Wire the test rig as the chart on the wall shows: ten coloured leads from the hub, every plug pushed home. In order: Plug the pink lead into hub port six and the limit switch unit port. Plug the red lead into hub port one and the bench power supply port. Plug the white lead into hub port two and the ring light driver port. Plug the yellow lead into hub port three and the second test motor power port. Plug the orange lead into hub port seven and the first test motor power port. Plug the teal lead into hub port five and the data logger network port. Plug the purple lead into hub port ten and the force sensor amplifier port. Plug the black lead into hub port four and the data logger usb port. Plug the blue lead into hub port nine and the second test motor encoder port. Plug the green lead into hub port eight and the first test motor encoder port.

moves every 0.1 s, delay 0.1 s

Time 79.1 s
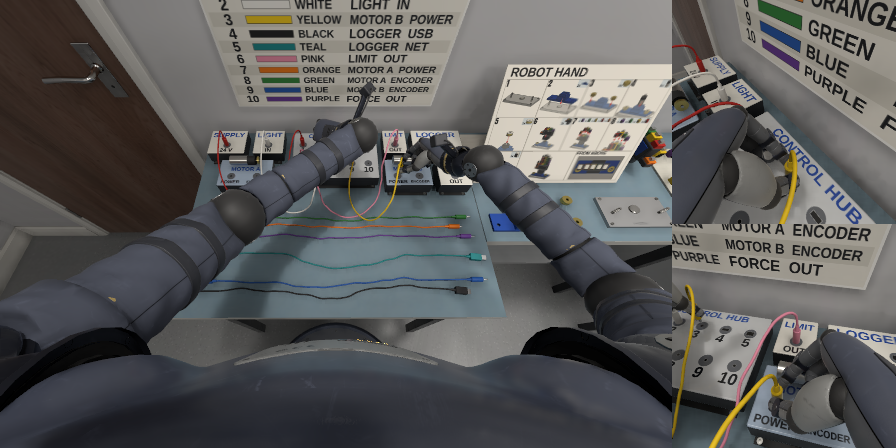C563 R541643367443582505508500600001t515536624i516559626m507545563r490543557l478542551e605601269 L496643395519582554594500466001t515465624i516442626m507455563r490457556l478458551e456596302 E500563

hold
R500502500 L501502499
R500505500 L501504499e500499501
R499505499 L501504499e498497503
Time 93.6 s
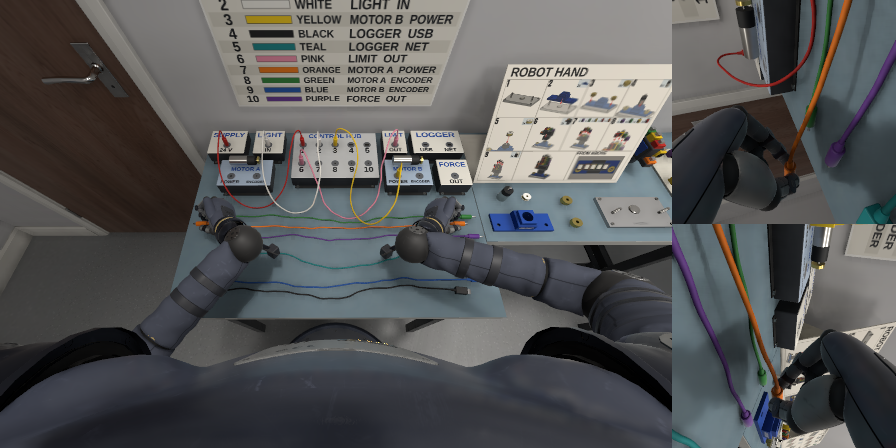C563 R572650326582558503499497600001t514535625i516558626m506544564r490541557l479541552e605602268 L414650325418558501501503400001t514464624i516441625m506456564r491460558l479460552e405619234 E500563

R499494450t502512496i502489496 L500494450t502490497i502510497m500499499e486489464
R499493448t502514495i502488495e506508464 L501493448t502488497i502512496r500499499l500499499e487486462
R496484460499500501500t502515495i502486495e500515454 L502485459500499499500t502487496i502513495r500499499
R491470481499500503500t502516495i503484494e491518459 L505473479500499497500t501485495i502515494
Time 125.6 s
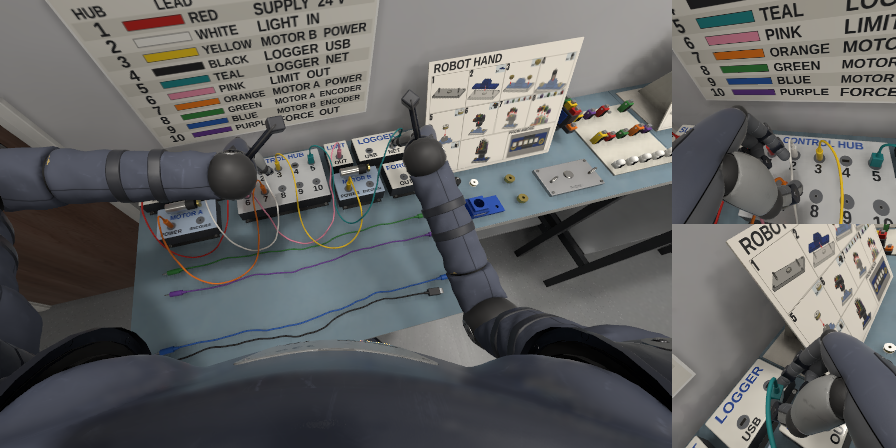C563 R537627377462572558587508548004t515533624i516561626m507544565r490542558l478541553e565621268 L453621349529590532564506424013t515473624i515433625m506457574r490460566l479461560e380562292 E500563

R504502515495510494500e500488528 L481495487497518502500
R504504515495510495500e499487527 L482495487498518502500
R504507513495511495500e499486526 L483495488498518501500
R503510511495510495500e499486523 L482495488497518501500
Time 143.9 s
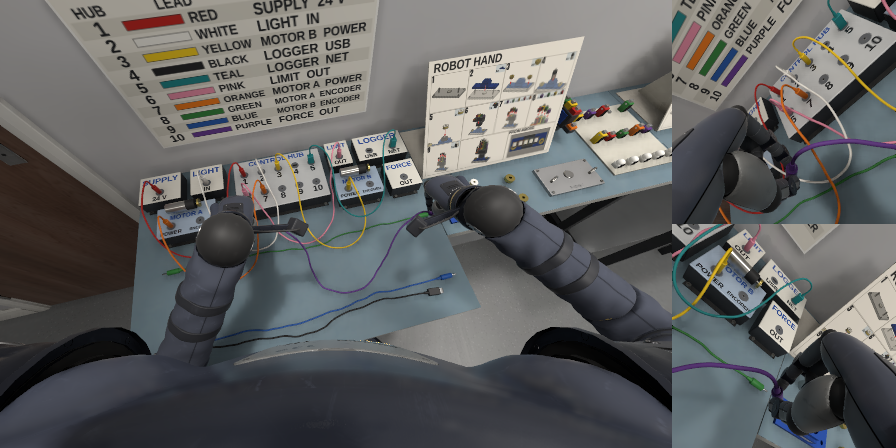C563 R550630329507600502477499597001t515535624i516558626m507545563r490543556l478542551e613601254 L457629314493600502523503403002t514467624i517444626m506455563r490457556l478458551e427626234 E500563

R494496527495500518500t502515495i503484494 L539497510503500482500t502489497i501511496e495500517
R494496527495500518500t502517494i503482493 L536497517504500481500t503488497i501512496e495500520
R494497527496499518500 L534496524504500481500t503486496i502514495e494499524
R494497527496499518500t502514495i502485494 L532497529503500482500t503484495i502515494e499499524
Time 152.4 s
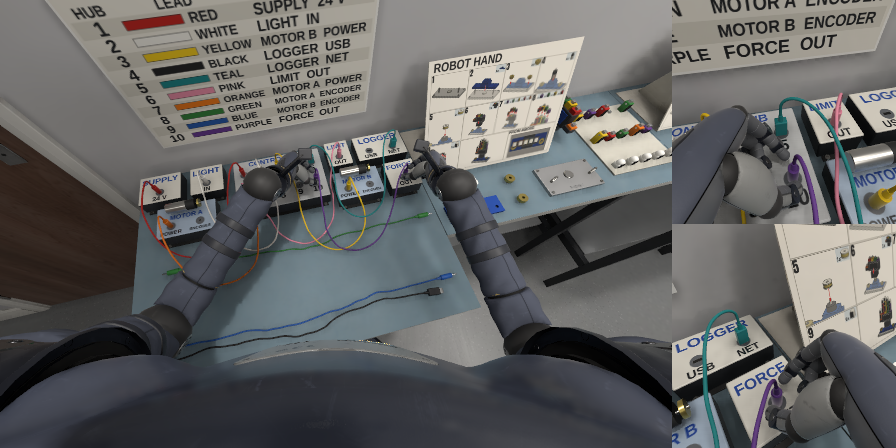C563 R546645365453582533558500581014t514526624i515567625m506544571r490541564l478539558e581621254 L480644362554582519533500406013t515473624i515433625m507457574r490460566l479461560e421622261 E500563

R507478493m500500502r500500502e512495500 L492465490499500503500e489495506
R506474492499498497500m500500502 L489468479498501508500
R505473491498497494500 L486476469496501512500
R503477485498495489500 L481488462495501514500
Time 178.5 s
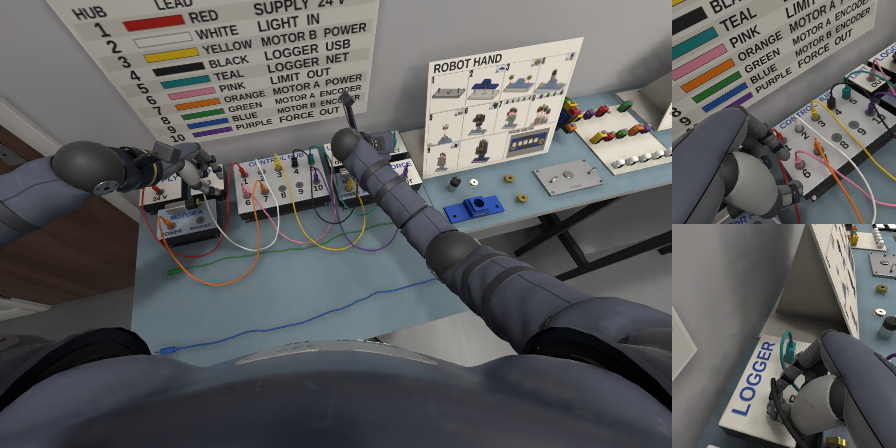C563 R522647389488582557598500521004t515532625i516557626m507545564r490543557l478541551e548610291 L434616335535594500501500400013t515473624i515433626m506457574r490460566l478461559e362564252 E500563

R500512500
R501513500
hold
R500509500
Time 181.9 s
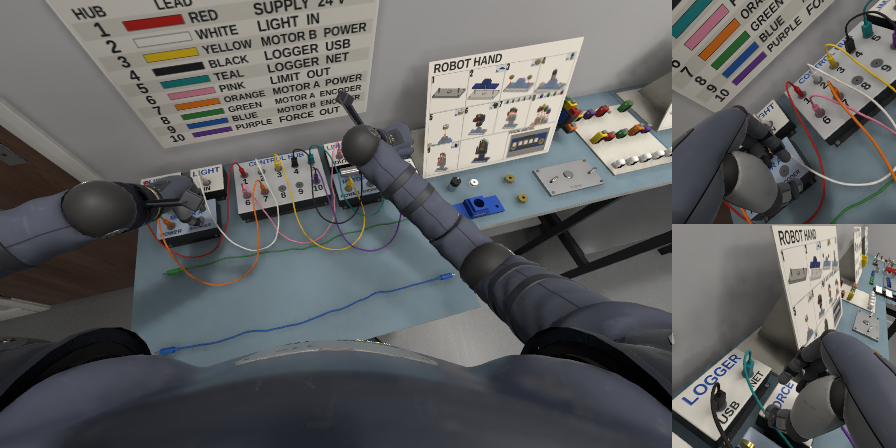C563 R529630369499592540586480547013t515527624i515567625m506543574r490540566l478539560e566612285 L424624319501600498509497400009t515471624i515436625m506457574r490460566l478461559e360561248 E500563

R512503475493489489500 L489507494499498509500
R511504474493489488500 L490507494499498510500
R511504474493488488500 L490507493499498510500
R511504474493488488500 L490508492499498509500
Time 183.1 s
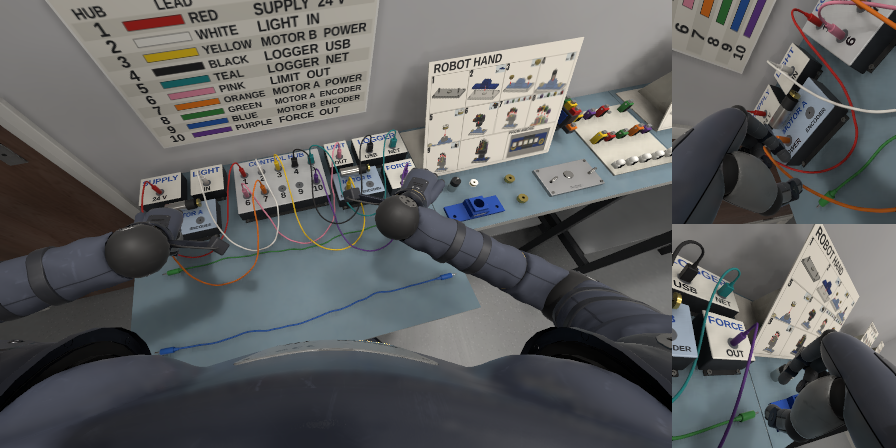C563 R545634334534592519535469589013t515527624i515567625m506543574r490540566l478539560e595608272 L410633305462592492519499402009t515471624i515436625m506457574r490460566l478461559e363571247 E500563

R511505474492489488500 L494509482498498509500
R511505473493489488500 L493509481498498510500
R511506473493489488500 L494509480499498510500
R511507474493489489500 L495509478499498509500
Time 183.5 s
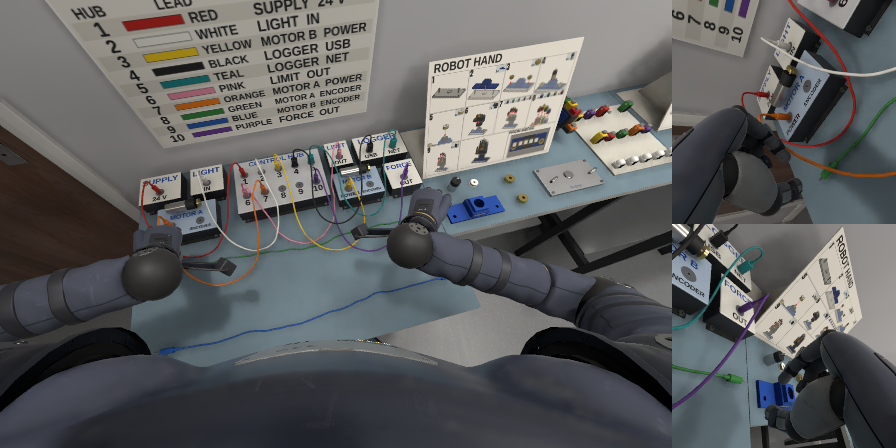C563 R551636322547587516514475596013t515527624i515567625m506543574r490540566l478539560e602605268 L407637297450586489522500402009t515471624i515436625m506457574r490460566l478461559e364575245 E500563

R511508474492488489500 L495509477499498509500
R510509474492488488500 L496510474499498509500
R510509475493489488500e513491493 L497510472499498509500
R509508479494491491500e511492495 L499508472499498508500
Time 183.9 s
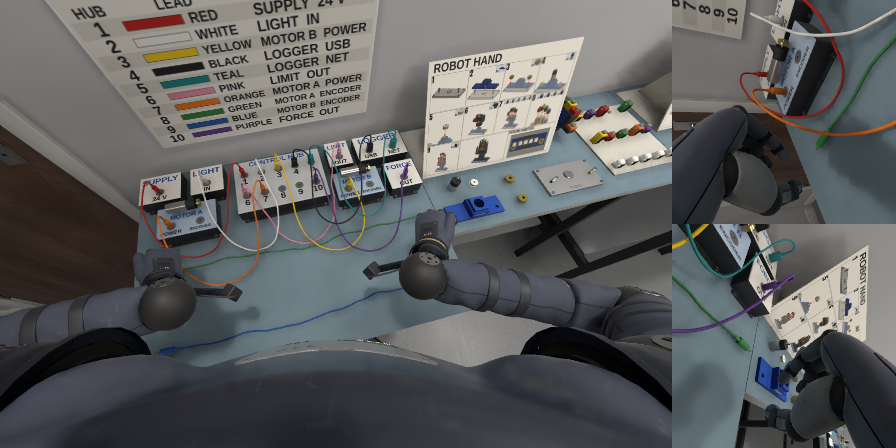C563 R555640311559579516493485599013t515527624i515567625m506543574r490540566l478539560e608602264 L405641285440579486524502403009t515471624i515436625m506457574r490460566l478461559e366581242 E500563

R507507483495493493500e508494495 L501506473499499507500
R506507485496494493500 L503506473499499505500e507514482
R506507486496494493500 L504507470499499505500e511517462
R505506486496494494500 L505506464499499505500e515517450
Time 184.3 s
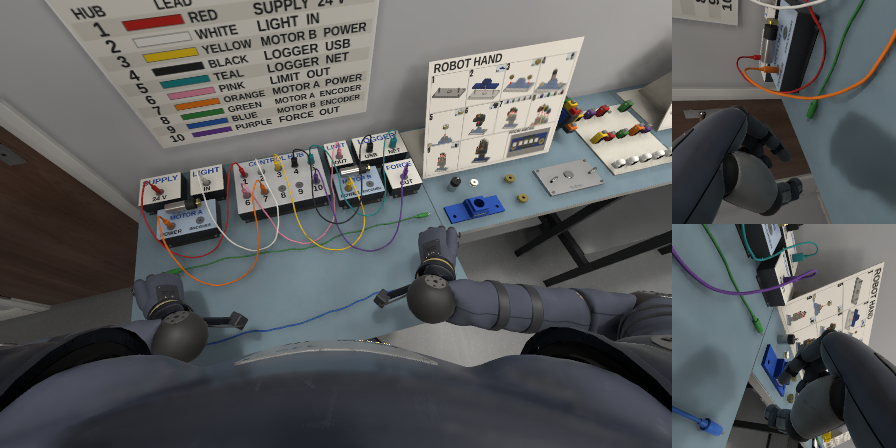C563 R559643304565574518482493598013t515527624i515567625m506543574r490540566l478539560e611599261 L405643273433573484526503403009t515471624i515436625m506457574r490460566l478461559e370587233 E500563

R505505487497495496500 L505504464e512508458
R505505488498497497500 L504504469500499502500e506502472
R505506489499498498500 L502504476e504498480
R506506488 L500505480e503496480
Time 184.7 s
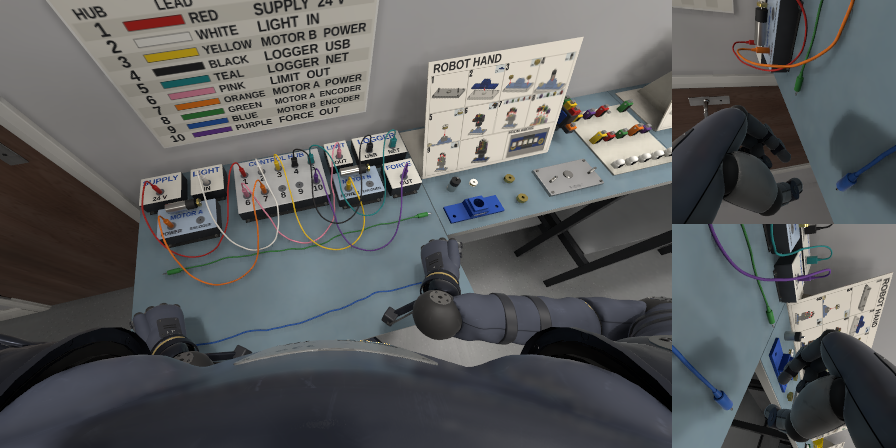C563 R561645299568571519476497597013t515527624i515567625m506543574r490540566l478539560e613598259 L407645259431571483527503404009t515471624i515436625m506457574r490460566l478461559e373589219 E500563

R504504491 L499504487e501496486
R502501495
L500500499
R500501501
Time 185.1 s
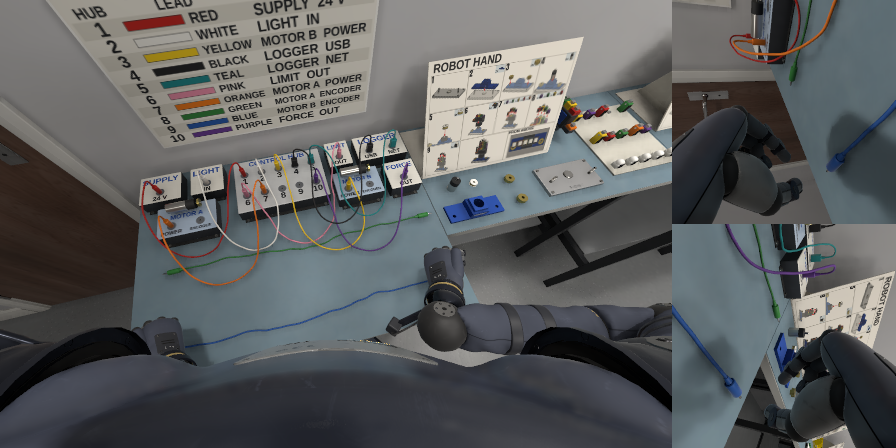C563 R562646297568571519476497597013t515527624i515567625m506543574r490540566l478539560e614597257 L407646256431571483527503404009t515471624i515436625m506457574r490460566l478461559e374588216 E500563

Rt500502500i500499500 L500501500
R499509500501500496500t500504499i500497499 L501510500499503504500e508508492
R499522499503500490500t500501500i500499500e484519493 L502522499498506510500e519517482
R499528499503500488500t500504499i500496499e481524486 L502527498497506512500e524520480
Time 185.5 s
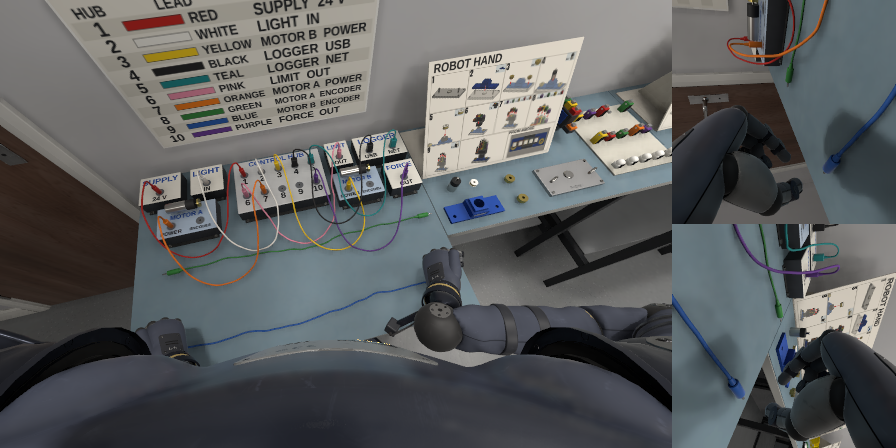C563 R562650297573566521476497597010t515529624i515565625m506543574r490540566l478539560e611601256 L407650256426565485522503403009t515471624i515436625m506457574r490460566l478461559e378591212 E500563

R499526499502500490500t501510498i502490498m500500498r500500498l501501498e483520484 L502525499498505510500e522516483
R499521500502500494500t502517495i503483495m500500497r500500497l501500497e488514485 L501521499499503506500e517511485
R500517500t500498501i500503501m500500501r500500501l500500501e492509485 L500517500e514506485
R500512500t499491502r500500502l500500502e496505489 L500512500e510503487
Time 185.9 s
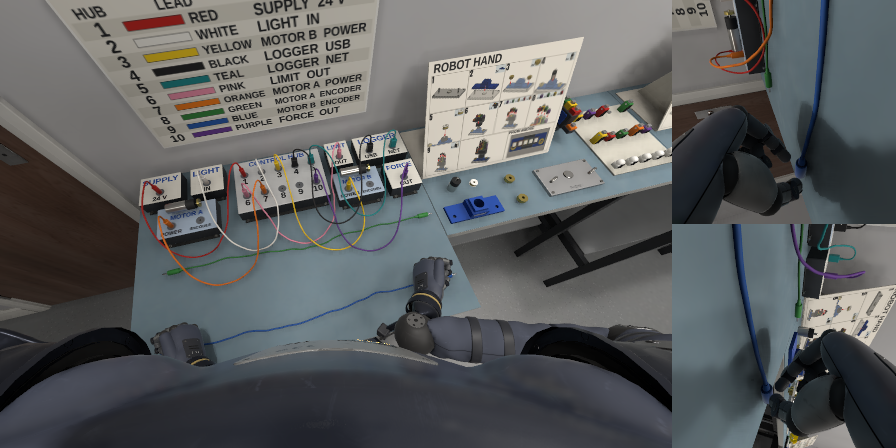C563 R562659297579557522476496597000t515540621i517555622m506543572r490540564l479539558e606608250 L407659256419557487518503402009t515471624i515436625m506457574r490460566l478461559e386597205 E500563

R500509499t500487503i497511503r500500502l500500502 L500507500e507501491
L501503500e503500495
Ri499501500 Le501500498
Rt502497501 Lt502501500
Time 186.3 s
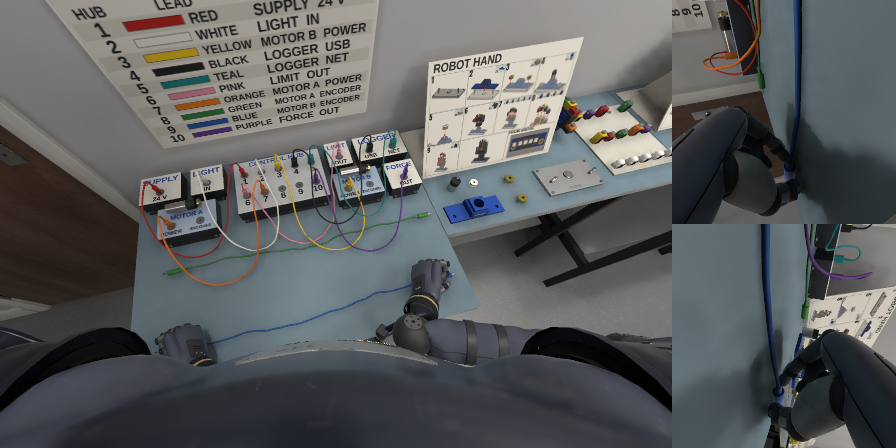C563 R562661297579557522475496597010t513530624i515565625m506543575r490540566l479539560e605609249 L407661256419557487518503402009t513470624i515436625m506457574r490460566l478461559e388597202 E500563

Rt503498501
R501501499499500500500t503500501i500499500 Lt503498500
Rt502504500i500496500 Lt502495500i500504500
Rt502505500
Rt502505500i501495500 Lt502495500
Rt502505500i501494500 Lt502495500i501506500
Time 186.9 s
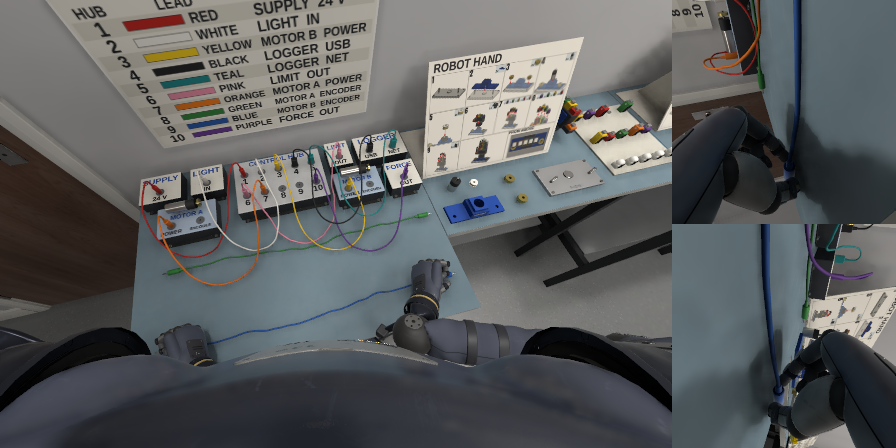C563 R562661297579557522475497597006t513532624i515564626m507543575r490540566l479539560e605608249 L407661256419557487518503402006t513467624i515437626m506457574r490460566l478461559e388597202 E500563

Rt502505500i501493500
Rt501505500i501492499 Lt502495500i501507500
Rt501505500i501491499 Lt501495500i501508499
Rt501503499i501492498m500500499 Lt501497499i501507498
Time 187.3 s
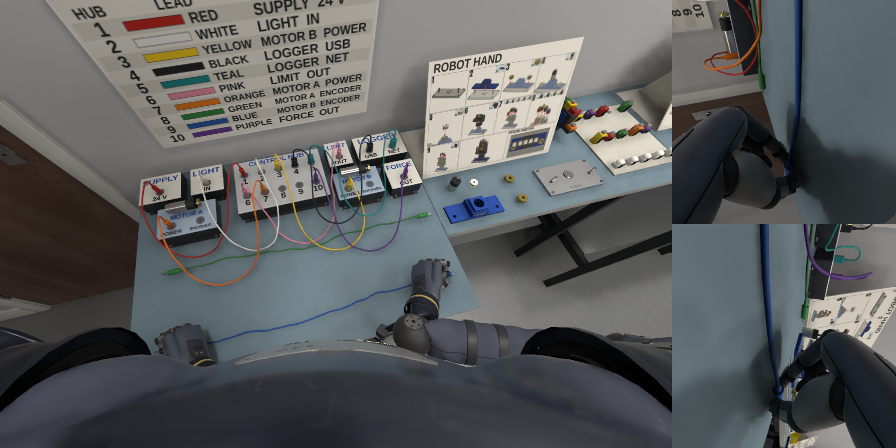C563 R562661297579557522475497597001t514536625i515561627m506543575r490540566l479539560e605608249 L407661256419557488517503402001t514464625i515439627m506457574r490460566l478461559e388597202 E500563

Rt502507497i502488496m500500498r500500498l500500498 Lt502493497i502511496m500500498r500500498l501499499
Rt503512495i503484494m500500497r500500497 Lt502489496i502515495m500500497r500500497l501499497
R499498499t503517494i504480492m500500497l501500497 L501497501t503484494i504519493m500500497e502498495
R497494500m500500497r500500497e499502495 L503490503t503484494m500500497r500500497l501500497e505497490
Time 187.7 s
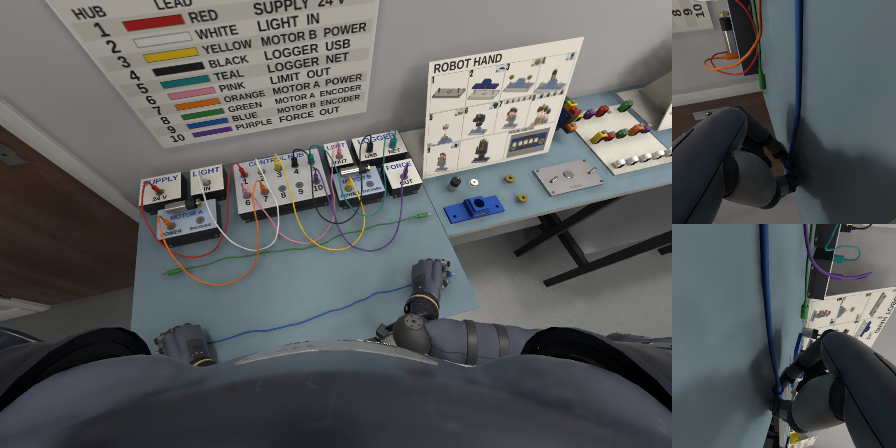C563 R562661297579557522475497597000t514537624i516559626m507544572r490540564l478539558e605608248 L407661256419557488517503402000t514463624i515440626m506456572r490460564l479460557e389597201 E500563

R496489501t502515495i503482494m500500497r500500497l501501497e498503490 L504483506500500498500i503517494m500500497r500500497l500500498e502496492
R495486501500500502500t501511497i500488496m500500497e499503488 L505479508501500496500t502490497i500512496m500500497l500500498
R494483503499500505500t501508498i499491497m500500497r500500497l500500498e501501489 L505478515501500494500t501493498i499509497m500500497r500500497l500500498
R493482505498500508500t502508498m500500497l500500498e503498493 L505478523501500492500m500500497l500499498
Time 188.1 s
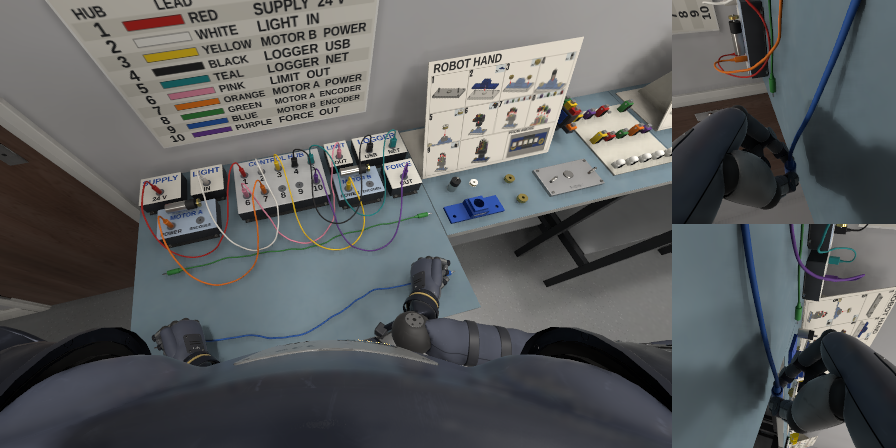C563 R560656297578559522476497597000t514536624i517558626m507544569r490540561l479540555e605609244 L409654259421561488518503402000t514463624i517441626m507456569r491460560l479460555e388595200 E500563

R493481507498500510500t502509497m500500497r500501497l500500498e504496500 L506478533502500490500m500500497r500499497l500499498
R492480508498500511500m500500497l500501498e505495504 L507479541503500489500m500500497
R491480511498500511500e504496507 L509481547503500488500
R490480514497501512500 L512483549502500488500t502491497m500499498r499499499l500499499
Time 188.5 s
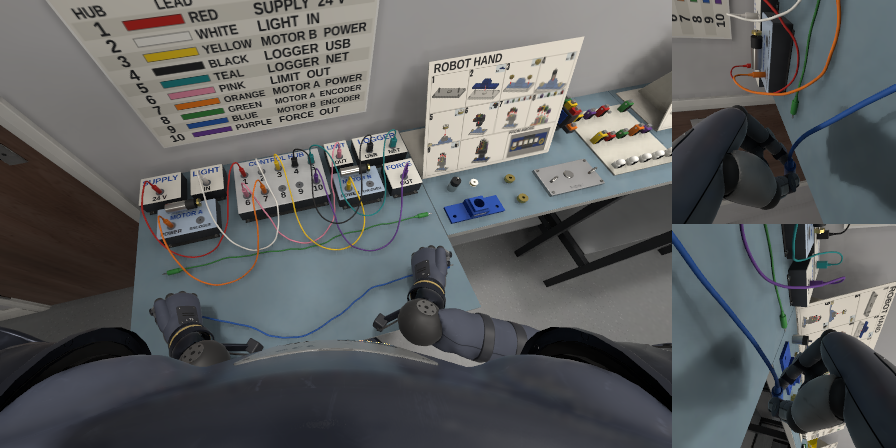C563 R556648300568571519476497597001t514535624i516558626m507544565r490541558l479540552e607608245 L412645274432572490518503402000t514464624i516441626m507456565r491459557l479459552e387599208 E500563

R489480518497501514500m500501499r500501499l500501499 L516484548503500487500
R487480521497500516500 L520484546503500485500t502490497i502510497r499499499
R486481524496500517500 L524483542503499484500
R486481526496500518500 L527483539504499483500e521524534
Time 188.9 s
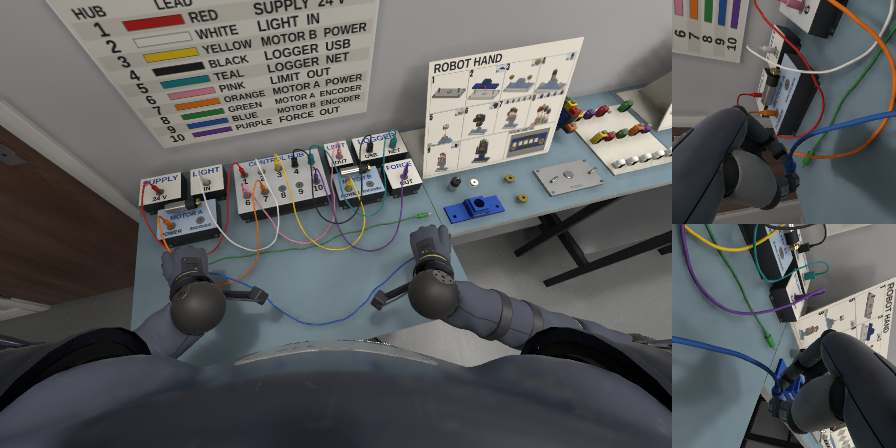C563 R550640308551585515478496597001t514535624i516558626m507545564r490542557l478541551e607607250 L420639295448585492519503402001t515464624i516441626m507455564r490458557l478458552e395611220 E500563

R486482527496501518500 L528483537504500482500t501491498i501509497r500499500
R486483528496501518500 L529484535504500482500
R485485529496500518500 L529486532504500483500
R486487529497500518500r499501499e498496516 L530488528504500483500
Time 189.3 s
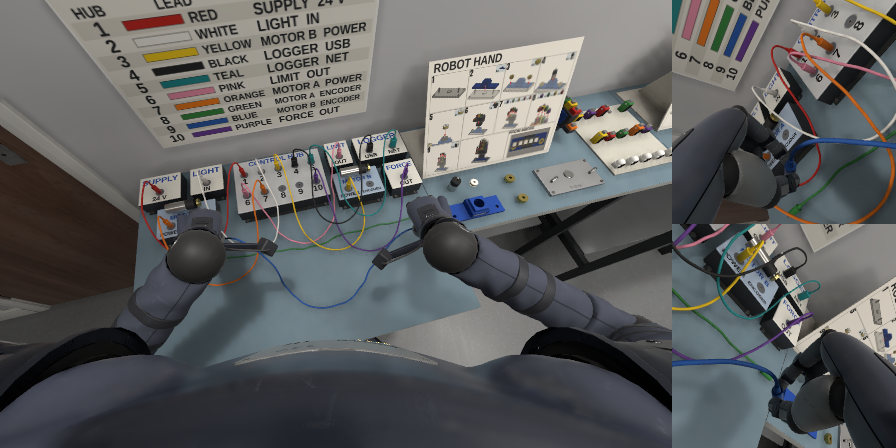C563 R543633320527596509479497598001t514535624i516558626m507545564r490542557l478542551e605606257 L434632311472596497521503402001t514464625i516441626m507455564r490457557l478458552e405619234 E500563

R486489530497501519500t502511497 L530491524504499482500
R486490531496501519500t502512496i502489496 L530493520504499482500
R486492531496500518500t502514496i502487496m500500499 L528495520504500483500
R486494531497500518500t502516495i502485495 L527496521504500483500
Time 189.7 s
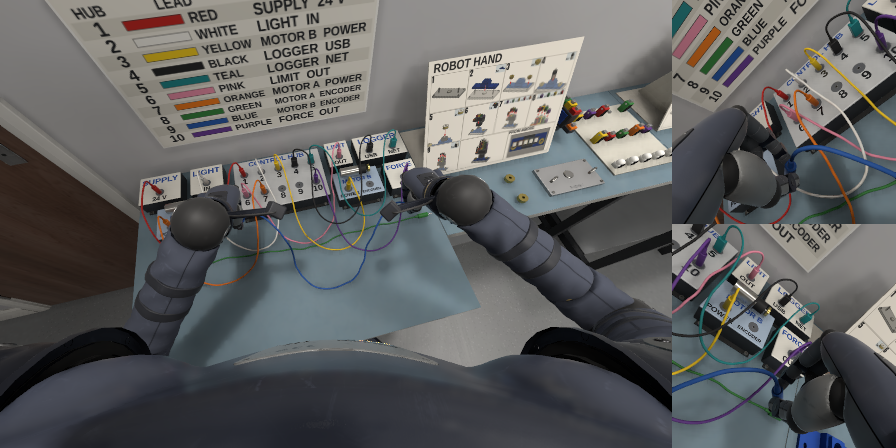C563 R536629333500600503481498598001t514536624i516558626m507545564r490543556l478542551e603606264 L448628321497600502522503403001t514464625i516441626m507455564r490457557l478458552e415623241 E500563

R486496532497501518500t503517494i503484494 L525497528503499482500
R487497532496501518500t502518493i503482493 L523498535503499482500e512502519
R486499532496501518500 L520498541504500483500t502490497e507499523
R486501533497501518500 L518498544504500483500t502488496i501511496e511499523
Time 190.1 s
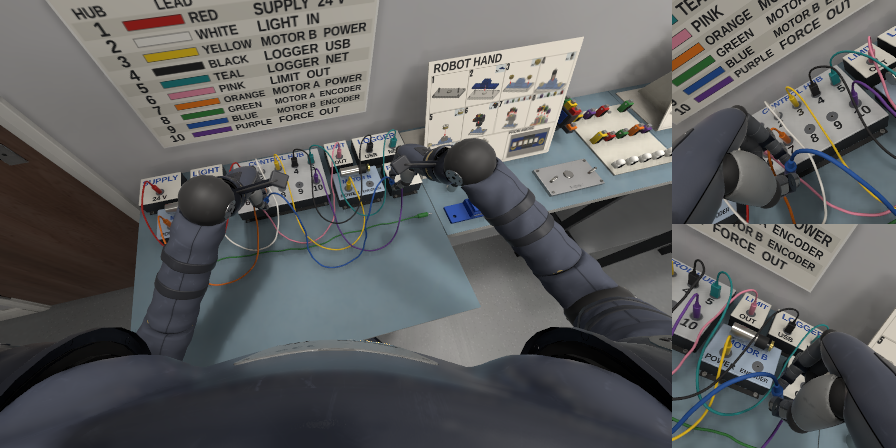C563 R529627346474596497483499598000t514536624i516558626m507545563r490543556l478542551e598607270 L459627334523597507524501403001t514464625i516441626m507455564r490457557l478458552e421625249 E500563

R487507530497501518500 L518501545504499482500t502486495i502513495r500500499e510499523
R489514527497500517500 L518505544504499483500t502485495i502515495m500500499e501496521
R492520519497500514500 L514513535504499485500t502483494i503516494e492495514
R496523511498501511500 L509521525503499487500t503482493i503518493e494498502
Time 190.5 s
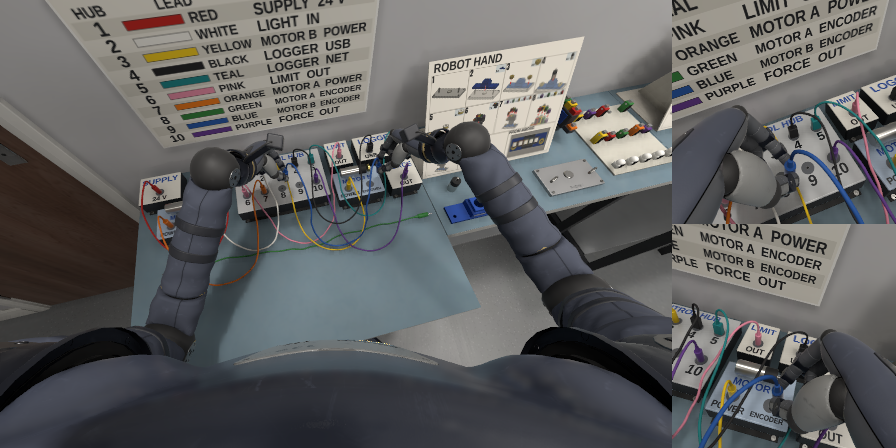C563 R522631359450586492483500599000t514536624i516558626m507545563r490543556l478542551e592610273 L468628353546588512524500403000t514463624i516441626m507455563r490457556l478458551e423623258 E500563

R498522504499501507500 L505526514503500491500
R499519501 L502525505502500496500
R500515499t503516495i503484494 L500522501
R500513499t502511497i502489497l500500499 L500519500t502487496i502514496l500500499
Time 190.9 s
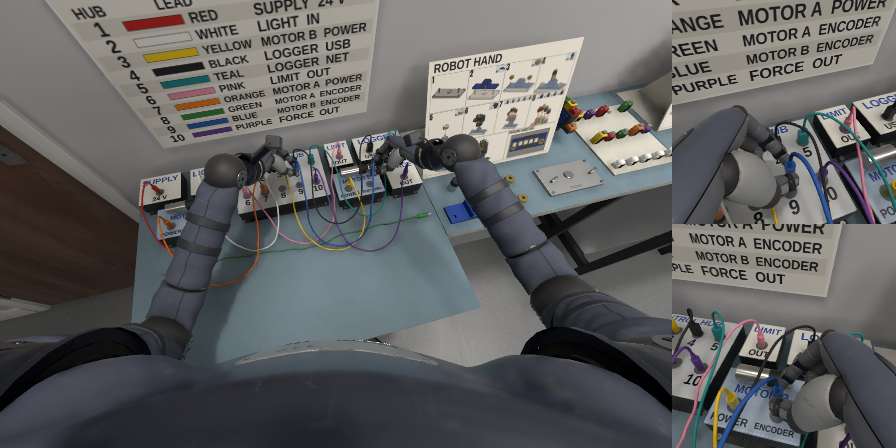C563 R521639361443582491484500599000t514536624i516558626m507545563r490543556l478542551e590612271 L470638359555582514524500403000t514463624i516441626m507455563r490457556l478458551e423624256 E500563

R500508500t502508497i501492497 L500512499t501492498i501509498
R500503500t502509497
Ri501491497l501500501 Lm500500501l501500501
L500500500
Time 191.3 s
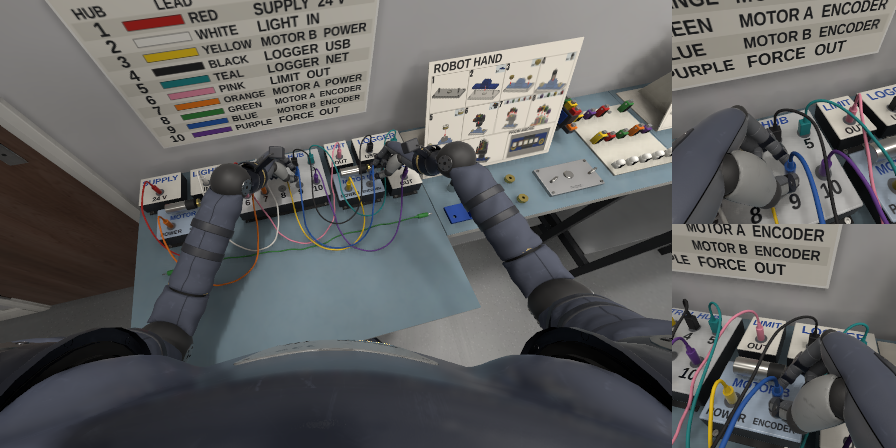C563 R521642361443582491484500599001t514536624i516559626m507545563r490543556l478542550e590612270 L470642359555582514525500403001t514464625i516441626m507455563r490457556l478458551e423624255 E500563

L500500500500500499500
R500502499 L499502500
R500504498 L499504499
R500505498 L499504499
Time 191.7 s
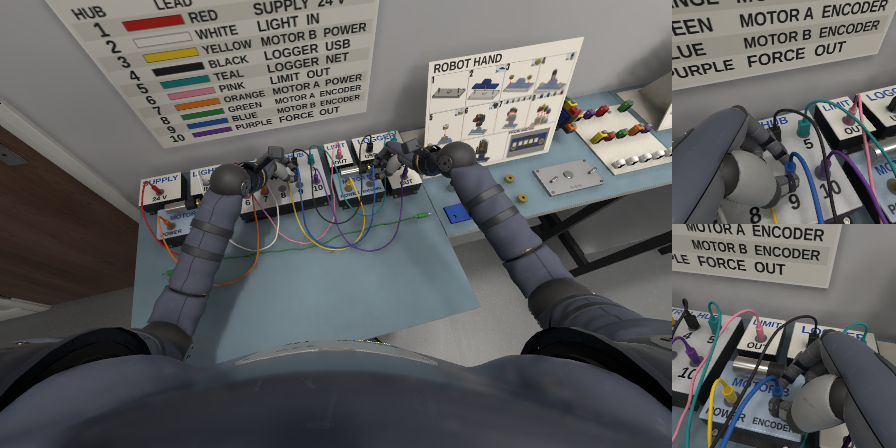C563 R521643360443582491484500599001t514536624i516559626m507545563r490543556l478542551e590612270 L470643359556582514525500403001t514464625i516441626m507455563r490457556l478458551e423624254 E500563

R500504499 L500504499
R500503499 L500504500
R500503499 L500504500
R500504500 L500503500
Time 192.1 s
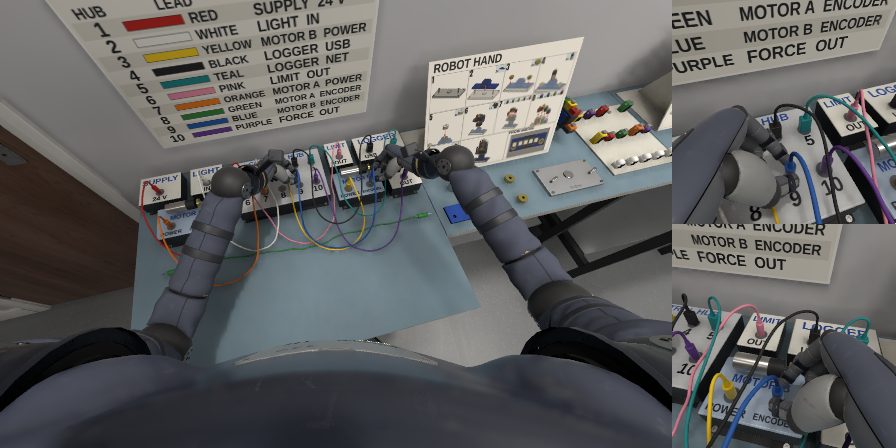C563 R521644360443582491484500599001t514536624i516559626m507545563r490543556l478542551e590613269 L470644359556582514525500403001t514464625i516441626m507455563r490457556l478458551e423624254 E500563

R500504500 L500503500
L500503500
hold
Lt502490497i502509497
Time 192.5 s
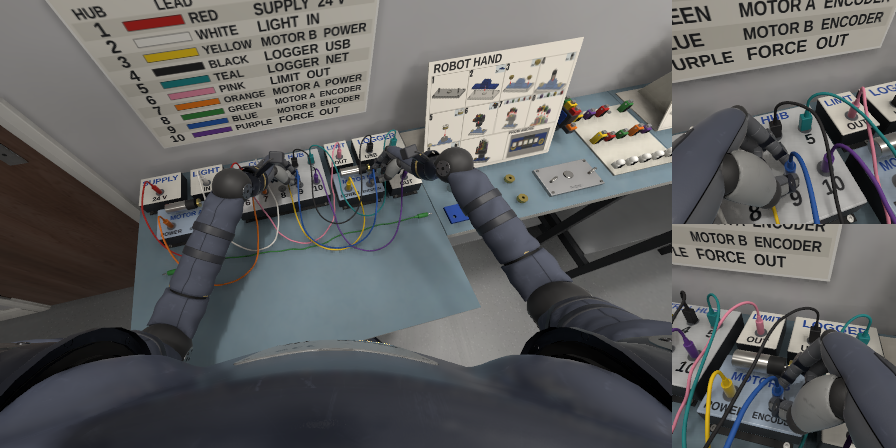C563 R522645360443582491484500599001t515536624i516559626m507545563r490543556l478542551e589613269 L470645359556582514525500403001t514464625i516441626m507455563r490457556l478458551e423624254 E500563

Lt502488496i502511496
R499501500t501512496i502489496m500500501 Lt502485495i502514495
R499503500t502518494i503482494r500500501 L500502500t502479492i503520492
R499505501t503526489i505475489 L501504500t502482493i503517493
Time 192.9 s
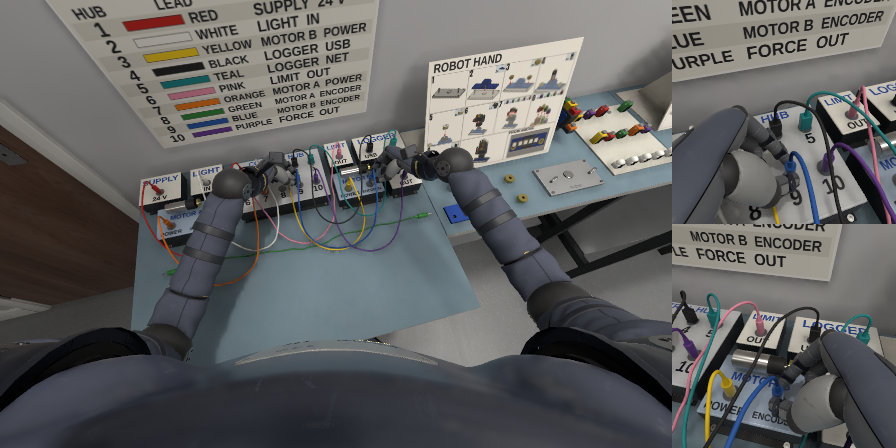C563 R521645360443582491484500599001t514536624i516559626m507545563r490543556l478542551e589613269 L470646359556582514525500403000t515464624i516441626m507455564r490457556l478458551e423624254 E500563

R499507501t504528488i506471486r500500499 L501507500t503479492i504521492m500500499
R500508500t504530486i506468484m500500499 L501508500t503476490i504524490
R500509500 L500508501t503474489i504528487
R500511500l500500499 L500510501t504471487i503531485
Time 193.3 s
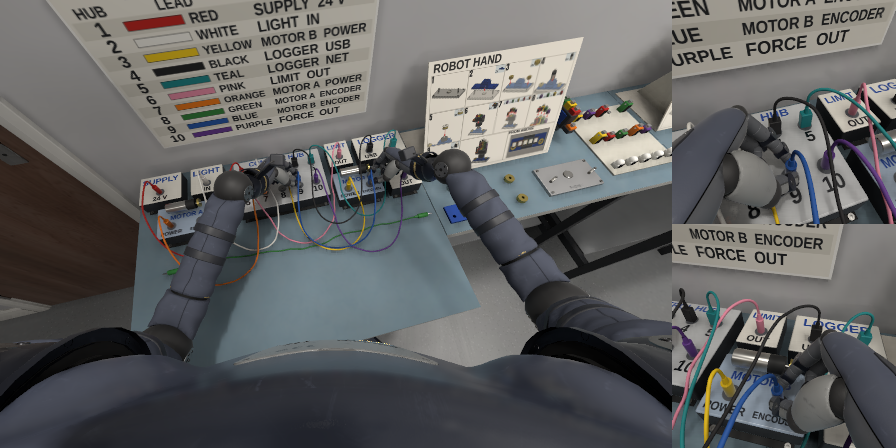C563 R521647361443582492484499599000t515537624i516558626m507545563r490543556l478542551e589613270 L470647359556582515525500403000t515462624i519441626m507455563r490457556l478458551e424624254 E500563

R500512500 L500511501t504470486i503532483
R500513500 L501512501l500500499
R499512500 L501510501
hold
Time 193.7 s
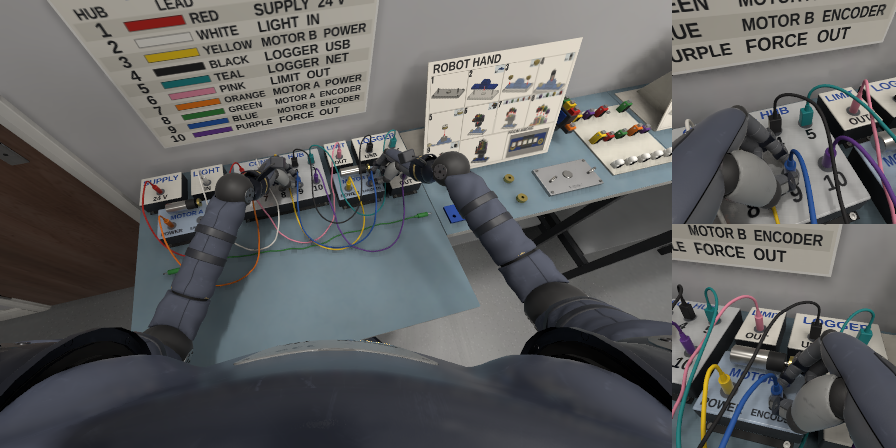C563 R521648361443582492484498599000t515537624i517558626m507545563r490543556l478542551e588614270 L470649360556581515525501403000t515463624i517442626m507455563r490457556l478458551e424625254 E500563

hold
R499505500 L501505500
R499501500 L500501500
R499499500 L500499500
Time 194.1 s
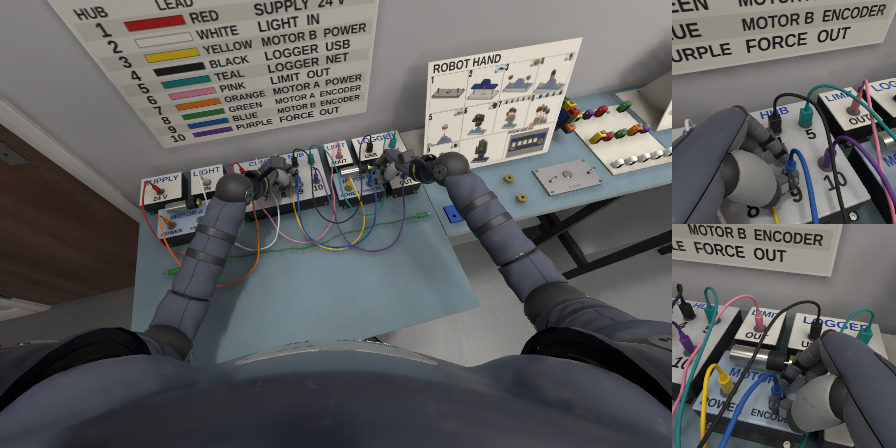C563 R521648361444582492484499599000t515537624i517558626m507545563r490543556l478542551e589613270 L470648360556581515525501403000t515462624i517442626m507455563r490457556l478458550e424625254 E500563

R500498500 L501498500
R500498500 L500498500
L500498500t504473488i505529486
Rt504522491i504475489 Lt503481492i503521491r500499499
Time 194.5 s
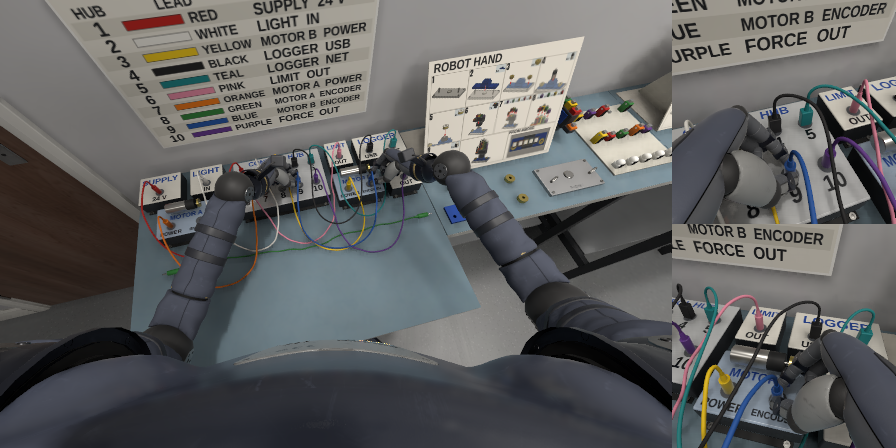C563 R521648360444582491484500599000t514537624i516558626m507545563r490543556l478542551e589613269 L470648359556582514525500403000t514463624i516442626m507455563r490457556l478458550e424624253 E500563

R500498500t503514495i502483493m500501499r500501499 Lt503479492i503522491
Rt503510497i502488496 Lt503478491i504523490r500499500
Rt501504499i501496499m500499500r500500499 Lt503485494i501517493m500500502r500501502l500501501
Rt500500499i501500500m500499501r500499500 Lt503498499i492503498m500501506r500501503l501501503
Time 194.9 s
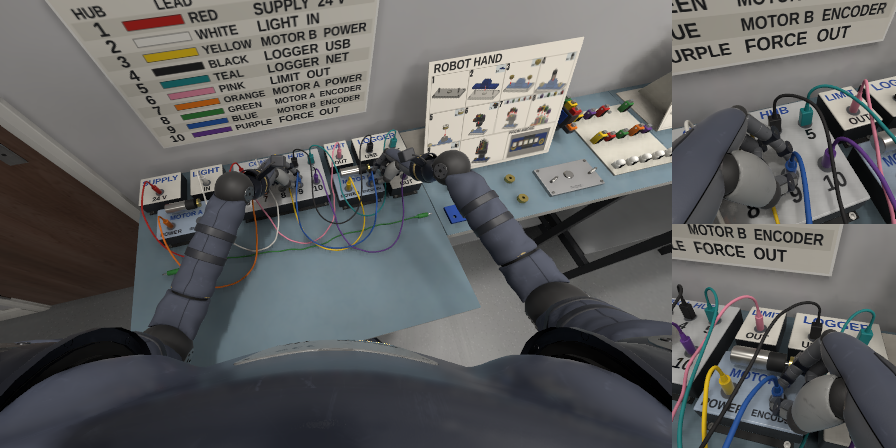C563 R521648360444582491484500599001t514536624i516559626m507545562r490543555l478542550e589613269 L470648359556582514525500403000t511462624i521443626m507455563r490457556l478459551e424624253 E500563

Rt500499500i500502500 Lt504508500i494494499m499501510r500503509l501503506
Rt500498500i500503500 Lt505508501i496493500m499501509r500502505l501502507
Rt501497500i500504500 Lt504508501i498493500m500502504r500501503
Rt501494500i499505499m500500502r500500503l501498502 Lt501504501i499496500m500500503r500500502
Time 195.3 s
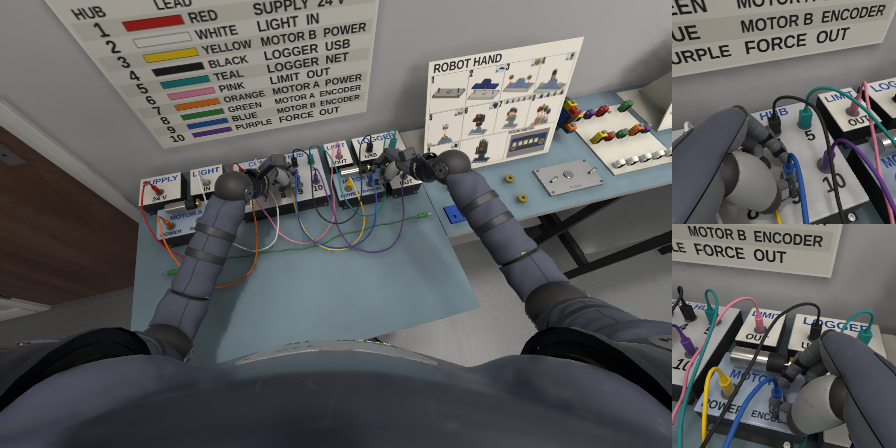C563 R521647360443582491484500599004t513534624i516561626m507545563r490542555l478542550e589613269 L470648359556582514525500403007t515469624i515437625m506457573r490460563l479461557e424624253 E500563

Rt501496500i499503499m500499507r500499503l501498505 Lt500501500i500499500l500500502
Rm500499505r500498507l500499504 Lt499499500r500500502
Rr500500505l500499506 Lr500500502
R500499500m499499504r500500503 L499498500i500501500m500499500
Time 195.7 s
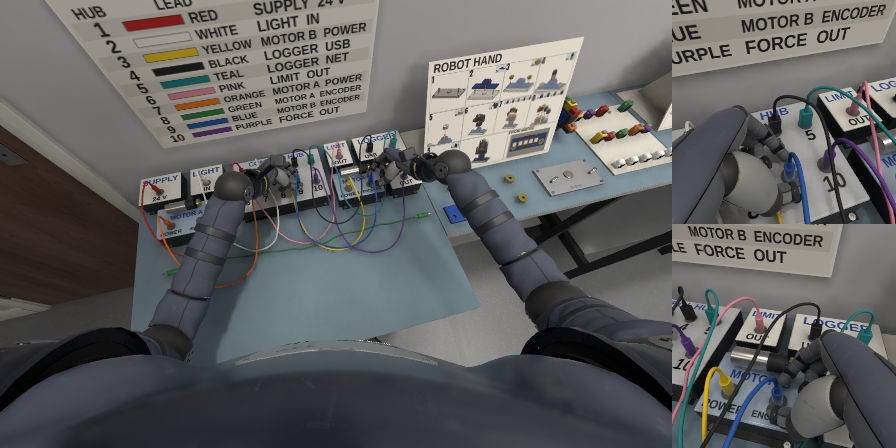C563 R521647360443582491484500599010t514529624i515565625m507544568r490541561l478540555e589613269 L470648359556582514525500403011t515472625i515435626m506457574r490460565l479461560e424624253 E500563

R502494500r500500502l501500504 L496489498
R505489501r500500502l501500502 L492478497500500501500
R506484501i500499500m500500502r500500502 L491469495499500502500
R507481500m500501502r500500502 L492465492499500504500
